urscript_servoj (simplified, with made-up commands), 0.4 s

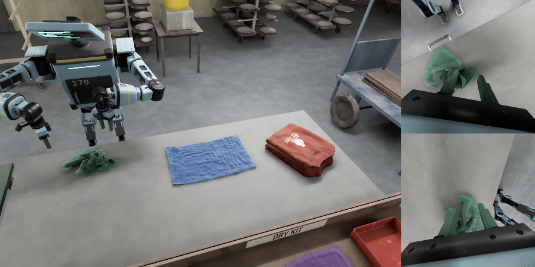R joints 108 47 -95 104 90 -85 -55, 478 -230 992, 2 2 -100, -93 -37 -2, 46. L joints 92 27 -76 112 76 -99 46, 422 74 993, 8 -2 -100, 59 81 2, 45. Torso joints 478. Base. Camera 1696 245 2004, -72 22 -66, 26 96 3
right: servoj([1.8854, 0.8231, -1.6572, 1.8233, 1.5651, -1.4752, -0.9554])
right: rq_move(147)
left: servoj([1.6011, 0.4650, -1.3287, 1.9495, 1.3237, -1.7334, 0.7977])
left: rq_move(151)
set_torso([0.478])
set_base([0.000, 0.000, 0.0000])

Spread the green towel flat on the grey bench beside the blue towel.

right: servoj([1.8650, 0.7674, -1.6985, 1.7669, 1.5402, -1.4438, -1.2424])
left: servoj([1.5738, 0.3961, -1.3762, 1.9230, 1.2939, -1.7144, 0.7385])
